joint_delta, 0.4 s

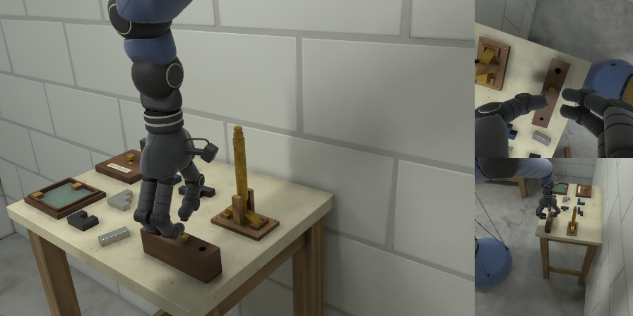R joints 111 17 -128 110 -55 9 -10, 690 -33 88, 0 0 -100, -99 -16 0, 22, tips 0 -23 158, 15 22 161, -15 21 160. Torso joints 681. Camera 188 -532 509, 74 54 -40, 56 -83 -7

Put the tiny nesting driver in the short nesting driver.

R494498498495502497497499t500500500i500500500m500500500
